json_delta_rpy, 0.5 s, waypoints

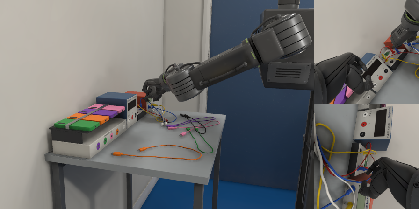R 624 -379 899, 48 -52 -71, 77 64 4, 10, tips 15 24 91, 15 55 92, 6 37 62, -8 34 55, -18 33 50. L 571 -173 968, 40 -14 -91, -86 29 -42, 6, tips 14 -26 90, 15 -52 91, 5 -36 62, -8 -34 56, -18 -33 50. Base. Camera 176 1079 1255, 26 -93 -24, -96 -27 1

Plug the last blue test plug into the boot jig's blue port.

{"right": {"position": {"x": -42.2, "y": -49.4, "z": -10.4}, "rotation": {"roll": 31.7, "pitch": 23.1, "yaw": -0.9}, "index": {"index_x": 0.0, "index_y": 0.1, "index_z": 0.0}, "middle": {"middle_x": 0.0, "middle_y": 0.2, "middle_z": -0.7}, "ring": {"ring_x": 0.0, "ring_y": 0.0, "ring_z": 0.2}, "little": {"little_x": -0.4, "little_y": 0.1, "little_z": -0.6}}, "left": {"position": {"x": 0.0, "y": 0.2, "z": -0.1}, "rotation": {"roll": -0.1, "pitch": 0.0, "yaw": 0.0}, "thumb": {"thumb_x": 0.0, "thumb_y": -0.2, "thumb_z": -0.4}, "index": {"index_x": -0.1, "index_y": 0.0, "index_z": -0.2}, "middle": {"middle_x": 0.0, "middle_y": 0.1, "middle_z": 0.6}, "ring": {"ring_x": -0.1, "ring_y": -0.8, "ring_z": -0.4}, "little": {"little_x": 0.3, "little_y": 0.0, "little_z": 0.3}}, "base": {"forward": 0.0, "left": 0.1, "turn_left": 0.0}}
